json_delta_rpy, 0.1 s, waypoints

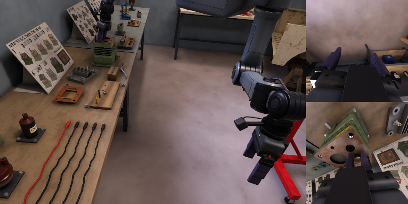R 63 -715 180, 9 -25 -96, 95 31 0, 24. L 361 441 193, 12 -4 -99, 87 48 9, 94. Base. Camera 880 488 673, -63 -54 -57, -69 72 8

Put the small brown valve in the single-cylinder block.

{"right": {"position": {"x": 0.2, "y": 0.4, "z": -3.1}, "rotation": {"roll": 4.5, "pitch": 1.6, "yaw": 0.1}, "grip": 0.00}, "left": {"position": {"x": -0.1, "y": 0.2, "z": 0.0}}, "base": {"forward": -0.1, "left": 0.5, "turn_left": 0.0}}
